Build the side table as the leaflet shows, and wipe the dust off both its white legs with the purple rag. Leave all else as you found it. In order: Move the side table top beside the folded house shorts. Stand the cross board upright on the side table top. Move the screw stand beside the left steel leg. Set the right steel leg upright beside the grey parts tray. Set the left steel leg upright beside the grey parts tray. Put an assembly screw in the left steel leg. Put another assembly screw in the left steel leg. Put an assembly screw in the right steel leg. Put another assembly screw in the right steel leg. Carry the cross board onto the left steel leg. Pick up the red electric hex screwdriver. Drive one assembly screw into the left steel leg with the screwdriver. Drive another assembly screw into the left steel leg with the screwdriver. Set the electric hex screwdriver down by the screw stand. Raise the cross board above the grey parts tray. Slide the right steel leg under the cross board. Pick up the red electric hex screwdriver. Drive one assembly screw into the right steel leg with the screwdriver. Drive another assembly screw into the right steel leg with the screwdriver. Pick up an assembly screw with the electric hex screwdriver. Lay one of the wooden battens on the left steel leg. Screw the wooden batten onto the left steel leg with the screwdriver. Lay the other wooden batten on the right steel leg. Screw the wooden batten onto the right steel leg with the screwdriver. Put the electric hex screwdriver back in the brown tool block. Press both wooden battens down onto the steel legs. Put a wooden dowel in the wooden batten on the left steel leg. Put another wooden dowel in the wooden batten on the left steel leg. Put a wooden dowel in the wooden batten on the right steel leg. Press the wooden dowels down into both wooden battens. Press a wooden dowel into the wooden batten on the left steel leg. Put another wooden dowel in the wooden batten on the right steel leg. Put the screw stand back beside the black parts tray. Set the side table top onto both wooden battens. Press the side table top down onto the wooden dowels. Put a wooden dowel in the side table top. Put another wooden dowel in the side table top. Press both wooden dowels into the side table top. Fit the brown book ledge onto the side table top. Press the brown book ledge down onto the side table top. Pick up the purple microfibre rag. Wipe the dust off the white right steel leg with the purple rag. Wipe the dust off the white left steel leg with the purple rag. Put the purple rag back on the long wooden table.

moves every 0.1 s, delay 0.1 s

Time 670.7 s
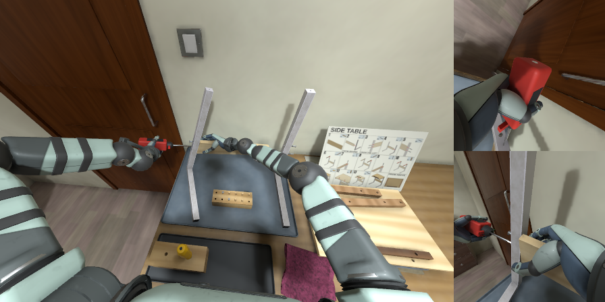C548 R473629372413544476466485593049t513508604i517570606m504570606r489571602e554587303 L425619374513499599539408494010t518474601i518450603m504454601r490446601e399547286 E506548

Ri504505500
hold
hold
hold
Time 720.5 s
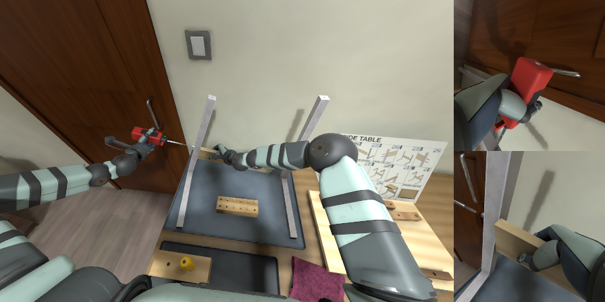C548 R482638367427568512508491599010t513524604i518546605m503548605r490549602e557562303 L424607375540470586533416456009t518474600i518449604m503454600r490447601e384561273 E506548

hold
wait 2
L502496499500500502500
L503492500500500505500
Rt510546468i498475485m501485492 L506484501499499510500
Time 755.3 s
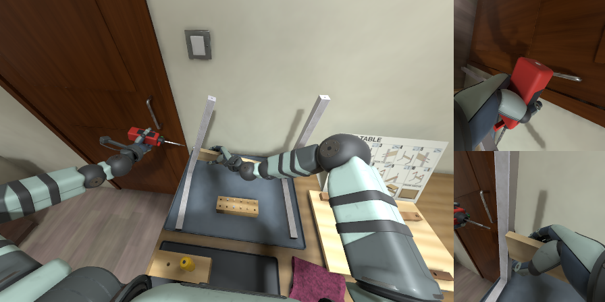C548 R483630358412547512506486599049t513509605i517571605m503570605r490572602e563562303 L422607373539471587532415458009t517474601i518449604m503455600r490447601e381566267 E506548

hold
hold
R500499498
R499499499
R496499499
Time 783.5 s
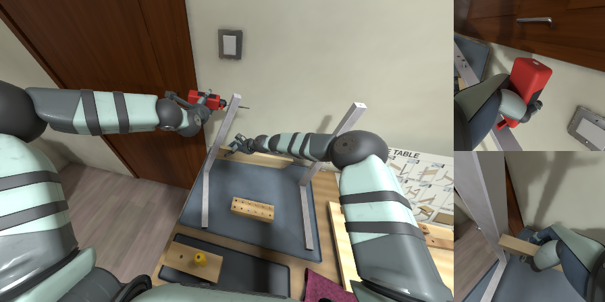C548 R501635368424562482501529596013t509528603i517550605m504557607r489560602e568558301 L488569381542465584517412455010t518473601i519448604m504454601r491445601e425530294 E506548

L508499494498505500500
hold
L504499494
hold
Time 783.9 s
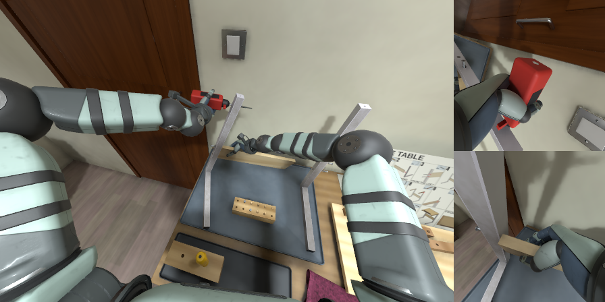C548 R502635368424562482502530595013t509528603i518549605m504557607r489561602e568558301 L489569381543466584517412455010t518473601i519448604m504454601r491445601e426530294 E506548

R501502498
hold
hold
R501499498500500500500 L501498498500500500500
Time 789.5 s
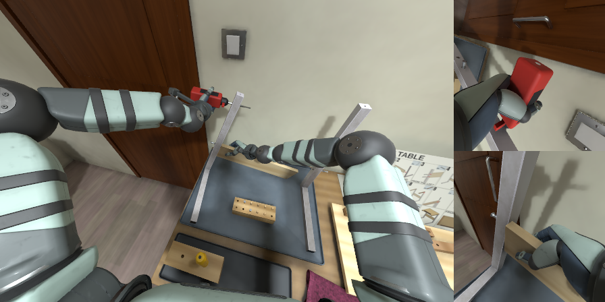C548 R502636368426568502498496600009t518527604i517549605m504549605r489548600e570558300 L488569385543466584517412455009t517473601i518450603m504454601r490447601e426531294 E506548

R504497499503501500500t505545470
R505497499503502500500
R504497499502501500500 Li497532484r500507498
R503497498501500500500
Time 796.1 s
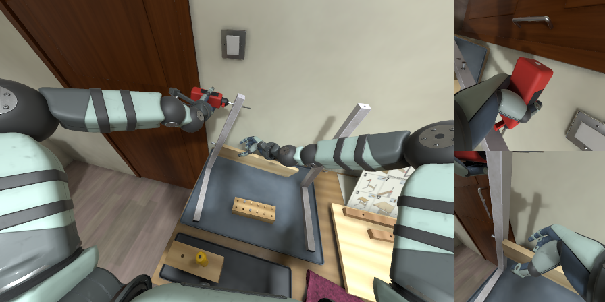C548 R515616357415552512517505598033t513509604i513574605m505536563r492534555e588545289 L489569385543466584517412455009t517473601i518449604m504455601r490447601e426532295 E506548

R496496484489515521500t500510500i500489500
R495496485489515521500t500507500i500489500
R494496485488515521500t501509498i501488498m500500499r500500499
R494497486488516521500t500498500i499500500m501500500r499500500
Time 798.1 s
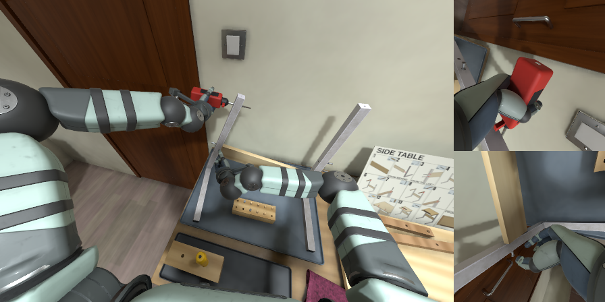C548 R492621354474481595491598517013t513521604i513558605m505537562r492534556e573595300 L489569385543466584517412455009t518473601i518449604m504455601r490447601e426532295 E506548

R484502509492513517500
R489501511494509513500
R495499512497505507500
R499498510499502503500
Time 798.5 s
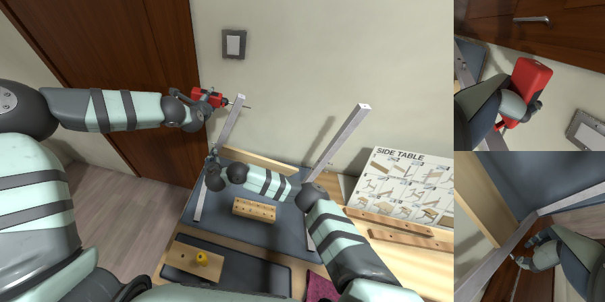C548 R486623360498491600468594508013t513521604i513558605m505537562r492534556e561605298 L489569385543466584517412455009t518473601i518449604m504455601r490447601e426532295 E506548

R500498506
hold
hold
R501499499
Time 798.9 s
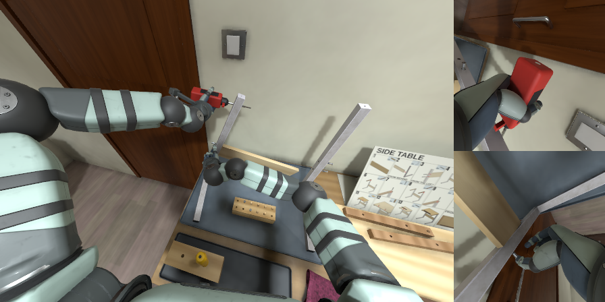C548 R486623363499492600466594507013t513521604i513558605m505537562r492534556e560604299 L489569385543466584517412455009t518473601i518449604m504455601r490447601e426532295 E506548

hold
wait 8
R501498503
R500497508
R499497509 Lt502465482m500502499r501507498
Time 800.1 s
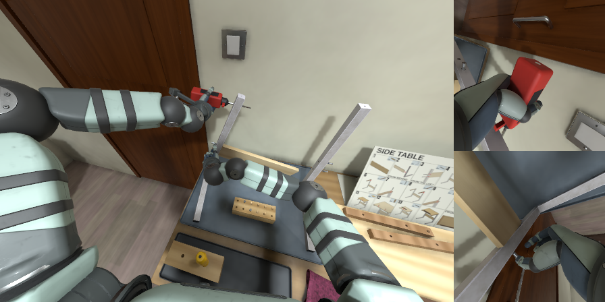C548 R486623364499492600467594508013t513521604i513558605m505537562r492534556e560603299 L489569385543466584517412455009t518473601i518449604m504455601r490447601e426532295 E506548

R499497509
R500497509
R500497508500500501500
R501498505
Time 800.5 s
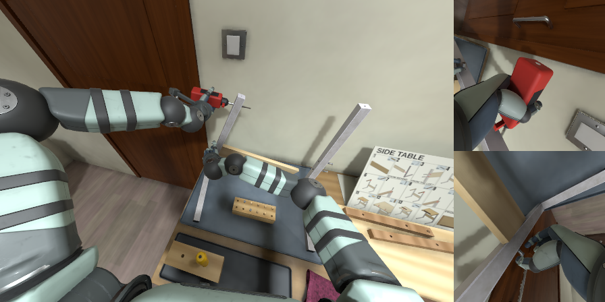C548 R485622368499492600466594508013t513521604i513558605m505537562r492534556e559601300 L489569385543466584517412455009t517473601i518449604m504454601r490447601e426532295 E506548

hold
hold
hold
Rt500503500i500497500
Rt500505500i500495500
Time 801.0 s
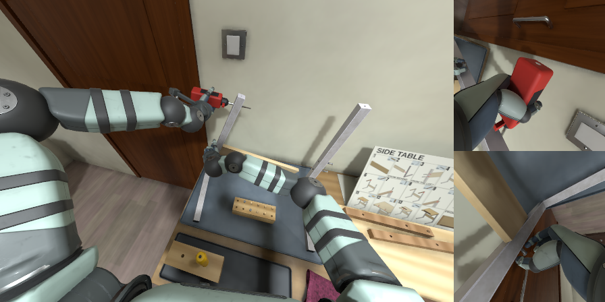C548 R485622370499492600466594507012t513522604i513557605m505537562r492534556e559601300 L489569385543466584517412455009t517473601i518449604m504454601r490447601e426532295 E506548

Ri500495500
Rt500504500i500495500
Rt499503500i500495500
Rt499503500i500495500
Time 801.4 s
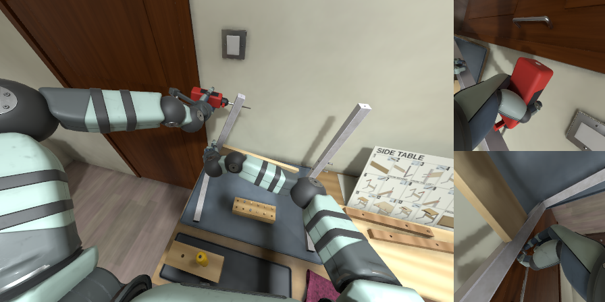C548 R485622370499492600466594507004t513527604i513551606m505537562r492534556e559601300 L489569385543466584517412455009t517473601i518449604m504454601r490447601e426532295 E506548

Rt500504500i501494500
Rt500504500i501494500
Rt500504500i500496500
Rt500504500i500499499
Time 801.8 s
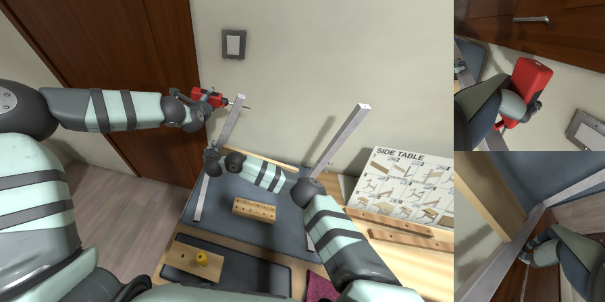C548 R485622370499492600466594507000t513531605i513547606m505537562r492534556e559601300 L489569385543466584517412455009t517473601i518449604m504454601r490447601e426532295 E506548

Rt500503499i501493498
Rt501509496i502487495m500500498r500500498
Rt502515493i504482492m500500497
Rt502517493i503482492r500500497
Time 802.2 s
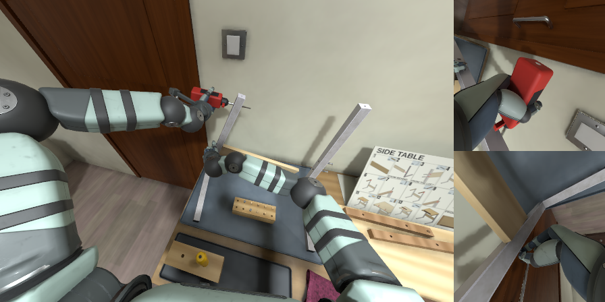C548 R485622370499492600466594507000t513534603i514541605m505537560r492534554e559601300 L489569385543466584517412455009t517473601i518449604m504454601r490447601e426532295 E506548

Rt501512496i503486494m500500497
Rr500500498
Rm500500497r500500498
Rt504513496i503486494r500500498
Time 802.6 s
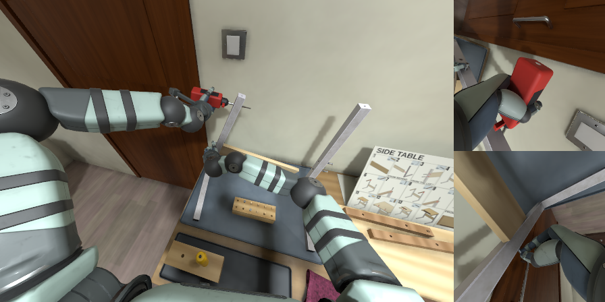C548 R485622370499492600466594507000t510534603i514540605m505537557r492534552e559601300 L489569385543465584517412455009t517473601i518449604m504454601r490447601e426532295 E506548

Rt504516494i503486493m500500497r500500498
Rt504515495i503487494r500500498
Rm500501498r500501498
Rt504516494i503484493
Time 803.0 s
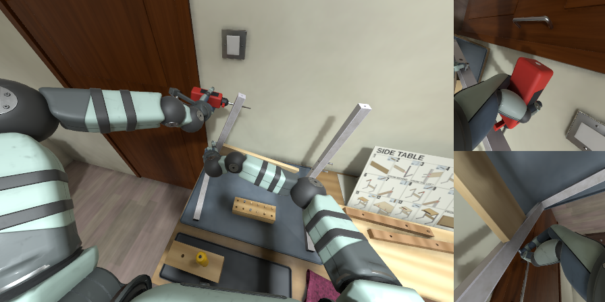C548 R485622370499492600466594507000t510535604i514540605m505537554r492534549e559601300 L489569385543466584517412455009t517473601i518449604m504454601r490447601e426532295 E506548

Rm500501499r500501499
Rt504513495i502486494
Rt504504498i500498498m500499503r500499503
Rt504493501i498511501m500500505r500499505
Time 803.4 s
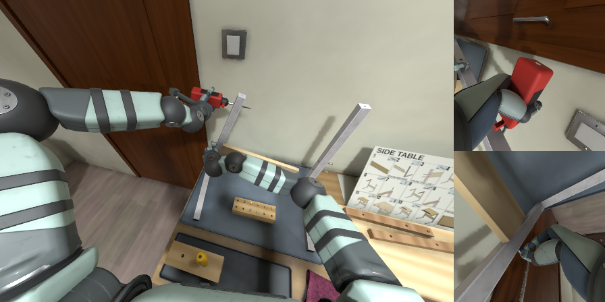C548 R485622370499492600466594507000t509535603i516540604m505538554r492535549e559601300 L489569385543466584517412455009t517473601i518449604m504454601r490447601e426532295 E506548

Rt504489501i498515501m500498507r500500506
Ri498513500m500499506r500500505
Ri499508500m500500502
Rm500500502
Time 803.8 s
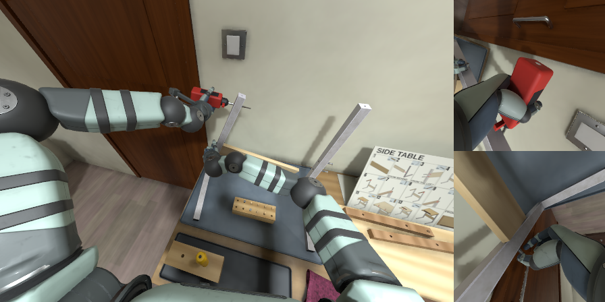C548 R485622370499492600466594507007t513525604i513554605m505536561r492534555e559601300 L489569385543466584517412455009t517473601i518449604m504454601r490447601e426532295 E506548

Rt500499500m500500501
Rm500500501
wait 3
R500499499
R500500500
R501501502
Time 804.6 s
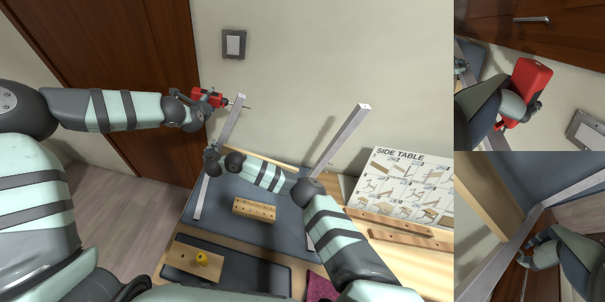C548 R485622370499492600466594507009t513524604i513555605m505536562r492534556e559601300 L489569385543466584517412455009t517473601i518449604m504454601r490447601e426532295 E506548

R502500503
R501499502
hold
hold
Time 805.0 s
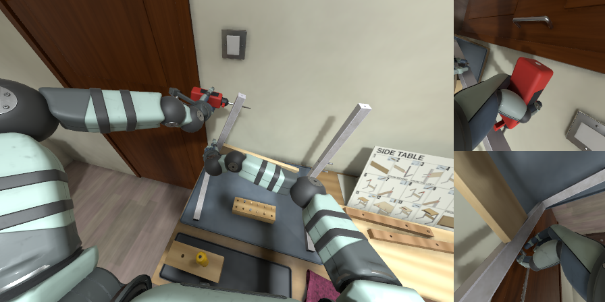C548 R485622372499492600466594507009t513524604i513555605m505536562r492534556e558600300 L489569385543466584517412455009t517473601i518449604m504454601r490447601e426532295 E506548

hold
Rt500503500i500497500
Rt499505500i500495500
Rt500505500 Lt504465482r500506498
Rt500505499i501495499r500500499
Rt502518493i503482493m500500498r500500498
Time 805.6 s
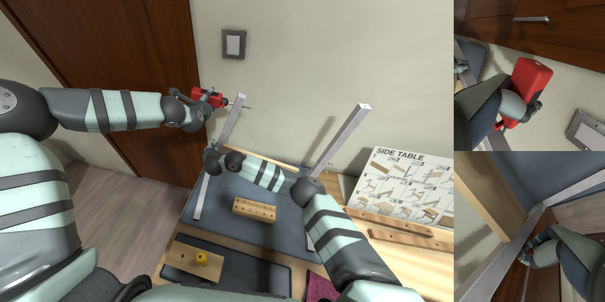C548 R485622372499492600466594507001t513529604i513549605m505536562r492534556e558600300 L489569385543466584517412455009t518473601i518449604m504454601r490447601e426532295 E506548

Rt500502500i500498500m499500500r500500499
Rt501510496i501492497m500500499r500500499
Rt502518492i503484492m500500497r500500498
Rt502517493i503485493
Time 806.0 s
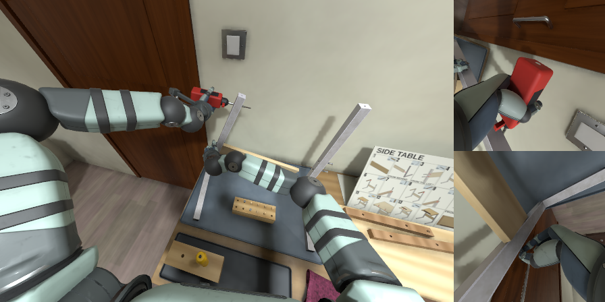C548 R485622372499492600466594507000t513532603i514545604m505536561r492534554e558600300 L489569385543465584517412455009t518473601i518449604m504454601r490447601e426532295 E506548

Rt502513495i502489495r500500498
Rt501505499i500497499m500500497r500500498
Rt501501500i500501500r500500498
Ri500499500r500500498
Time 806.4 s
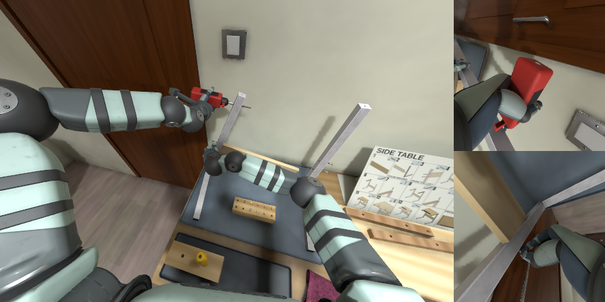C548 R485622372499492600466594507000t512535603i514543603m505537557r492534551e558600300 L489569385542465584517412455009t518473601i518449604m504454601r490447601e426532295 E506548

Rm500501498r500501498
hold
Ri500499500
Rt501500500i500501500
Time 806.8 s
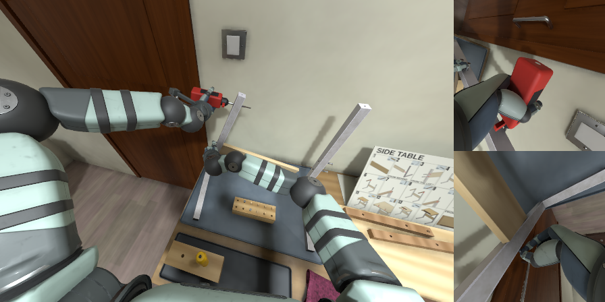C548 R485622372499492600466594507000t512535603i514543604m505538555r492535549e558600300 L489569385542465584517412455009t518473601i518449604m504454601r490447601e426532295 E506548

Rt501499500i500501500m500499501r500500501
Rt501498501i500502501m500499502
Rm500499503r500500502
Rt501502500i500498500m500500501
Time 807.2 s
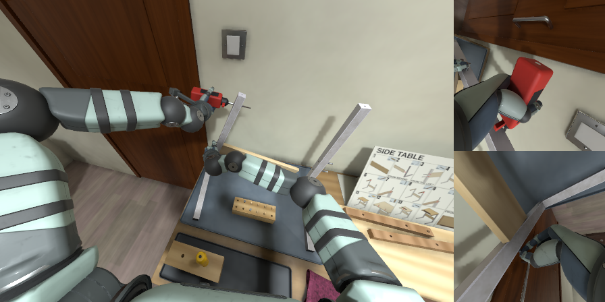C548 R485622372499492600466594507000t512534603i514545604m505537556r492535550e558600300 L489569385543465584517412455009t518473601i518449604m504454601r490447601e426532295 E506548

Rt500496501i499503501m500500503r500499505
Rt500492501i499507500
Rt500487501i498511500
Rt500487500i499510500m500500502
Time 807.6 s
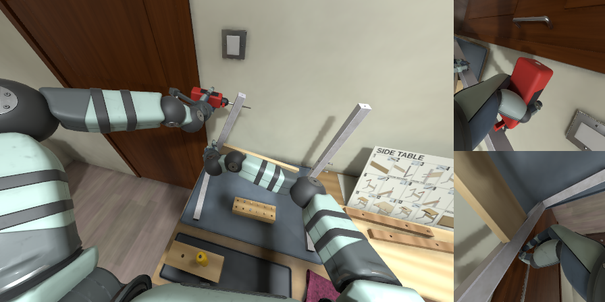C548 R485622372499492600466594507001t512529604i513549605m505537560r492534555e558600300 L489569385543465584517412455009t518473601i518449604m504454601r490447601e426532295 E506548

Rt500493500m500500502
Rt500498500
Rm500500501
Rm500500501
Rt500501500
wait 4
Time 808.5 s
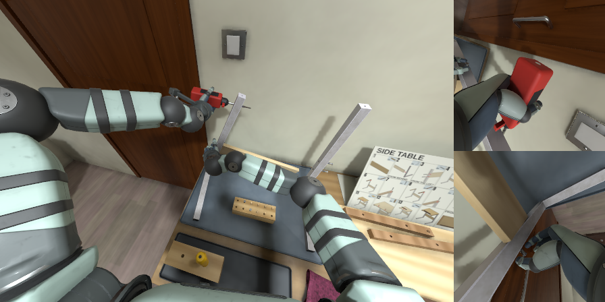C548 R485622372499492600466594507013t512521604i513557605m505537562r492534555e558600300 L489569385543466584517412455009t518473601i518449604m504454601r490447601e426532295 E506548

R502499500
R502499502
R502499503
R501499503
R501499502
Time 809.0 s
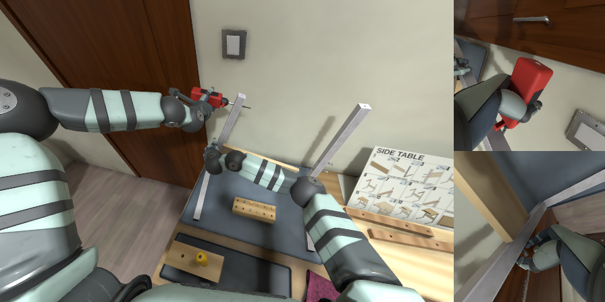C548 R486622373499492600466594508013t512521604i513557605m505537562r492534555e558600301 L489569385543466584517412455009t518473601i518449604m504454601r490447601e426532295 E506548

hold
R501499499
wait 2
Rt500502500i500499500
Rt500505500i500496500
hold
